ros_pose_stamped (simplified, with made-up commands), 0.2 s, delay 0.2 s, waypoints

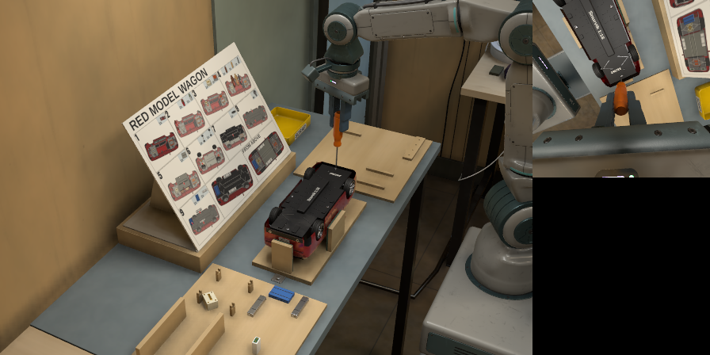R 455 0 219, 1 0 -100, 94 -33 1, 17. Camera -48 1219 983, 40 -72 -57, -88 -48 -2
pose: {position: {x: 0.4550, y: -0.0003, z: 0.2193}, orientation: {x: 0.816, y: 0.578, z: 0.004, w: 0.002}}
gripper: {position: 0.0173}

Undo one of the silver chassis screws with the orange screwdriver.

pose: {position: {x: 0.4542, y: 0.0009, z: 0.2192}, orientation: {x: 0.992, y: 0.123, z: 0.004, w: 0.000}}
gripper: {position: 0.0004}
